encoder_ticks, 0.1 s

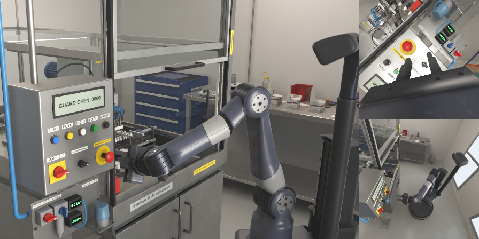R joints -14 25 89 -74 69 40, 569 -76 1158, 45 -81 -37, 17 49 -86, 40. Torso joints 503. Camera 604 1168 1656, -17 -95 -26, -98 17 3
1886,2327,3056,1201,2828,2502,40,503

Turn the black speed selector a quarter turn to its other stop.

1885,2372,3085,1011,2799,2496,40,503
